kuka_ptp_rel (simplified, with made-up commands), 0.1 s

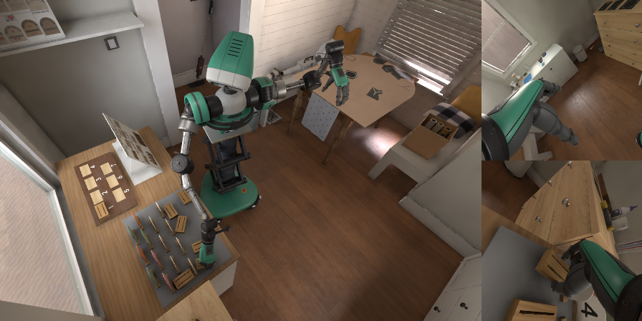R joints 59 35 -60 47 30 -50 26, 654 -424 45, -6 -33 -94, 99 -17 -1, 29, tips 15 16 124, 15 76 125, 6 44 65, -10 41 58, -21 40 53. L joints 124 76 -59 99 93 -115 23, 343 393 591, 0 0 -100, -100 0 0, 96, tips 15 12 123, 21 -106 124, 4 -106 125, -13 -107 122, -28 -104 102. Torso joints 339. Base. Camera 966 -472 1268, -52 32 -79, 45 89 6

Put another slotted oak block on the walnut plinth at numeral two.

R: PTP_REL {A1 0.77, A2 1.61, A3 0.30, A4 2.96, A5 0.69, A6 -2.31, A7 -0.26}
R: GRIP(14.0)
L: PTP_REL {A1 0.02, A2 -0.04, A3 0.00, A4 -0.05, A5 -0.02, A6 -0.02, A7 -0.01}
